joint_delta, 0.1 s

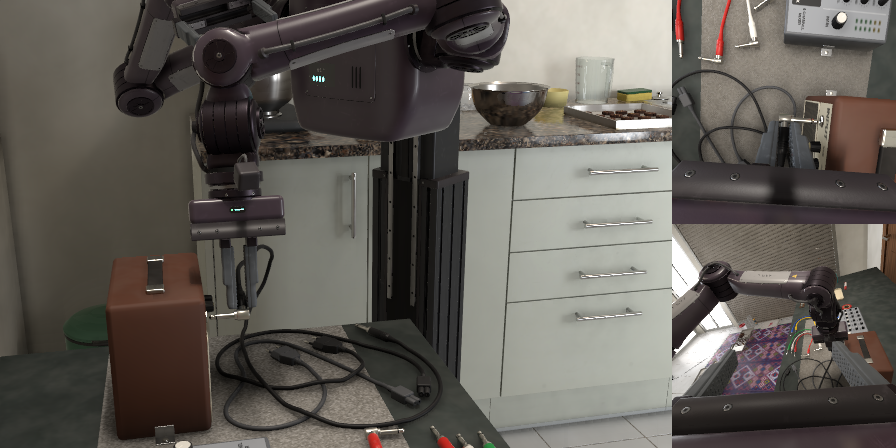R joints 48 49 -13 144 -62 4 -63, 366 2 450, 31 91 -27, 89 -38 -25, 110. L joints 106 31 -117 85 -77 1 16, 575 234 150, 15 21 -97, 81 -59 0, 12. Torso joints 701. Camera 1161 915 505, -71 -64 -28, -67 74 0

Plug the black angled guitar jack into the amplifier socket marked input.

R499500500500500500499500 L503491492493510502503488
